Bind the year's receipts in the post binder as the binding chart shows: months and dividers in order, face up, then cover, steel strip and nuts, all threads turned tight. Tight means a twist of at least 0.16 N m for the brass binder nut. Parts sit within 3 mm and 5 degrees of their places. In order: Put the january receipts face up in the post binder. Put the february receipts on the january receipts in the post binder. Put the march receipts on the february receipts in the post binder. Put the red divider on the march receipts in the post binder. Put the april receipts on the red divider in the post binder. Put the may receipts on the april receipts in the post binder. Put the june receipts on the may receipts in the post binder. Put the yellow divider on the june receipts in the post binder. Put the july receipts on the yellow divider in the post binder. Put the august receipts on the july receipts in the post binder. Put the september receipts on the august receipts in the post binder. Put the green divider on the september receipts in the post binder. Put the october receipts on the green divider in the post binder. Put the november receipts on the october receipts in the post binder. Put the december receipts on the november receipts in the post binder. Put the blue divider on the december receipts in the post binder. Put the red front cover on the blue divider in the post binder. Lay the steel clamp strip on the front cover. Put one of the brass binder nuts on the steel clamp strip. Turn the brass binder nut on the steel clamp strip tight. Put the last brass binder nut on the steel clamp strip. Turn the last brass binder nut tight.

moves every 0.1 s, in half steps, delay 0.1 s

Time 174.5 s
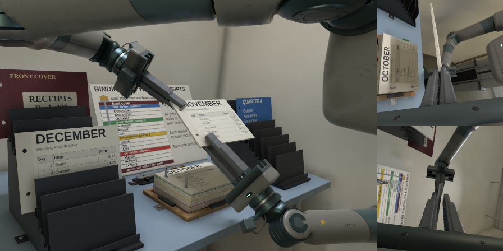C513 R513547434429444542539418458013e644578423 L498533449586549485539418458004e432489375

hold
hold
R504498502
L504498499
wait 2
L503498500
hold
R503500497500500500486
hold
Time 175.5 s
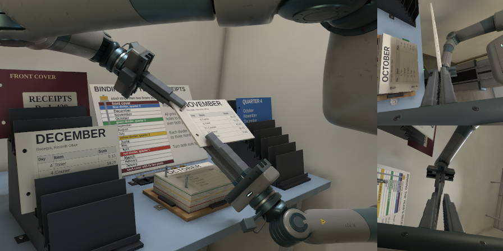C513 R513547434429444542539418458013e644578424 L498533449586549485539418458004e432490375

hold
hold
hold
hold
L503498500500500500510
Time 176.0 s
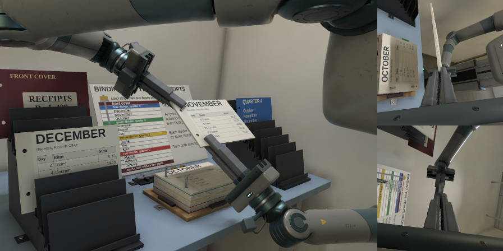C513 R513548434429444543539418458003e644578423 L498533449586549484539418458004e432490375

hold
hold
hold
L492486510
L474468531
